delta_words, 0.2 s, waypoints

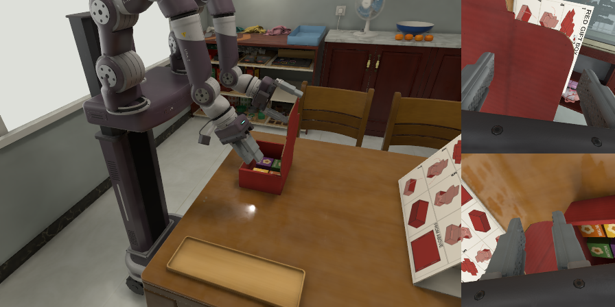R 51 451 699, 55 82 -16, -63 53 57, 32. L 188 387 895, 87 38 -32, 35 -93 -15, 92. Base. Camera 1432, -1 53 85, 100 3 0

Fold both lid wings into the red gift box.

R right 15 up 5 near 20 tipaway 2 ccw 17 tipright 4 close 3 L away 1 tipaway 0 B501500500
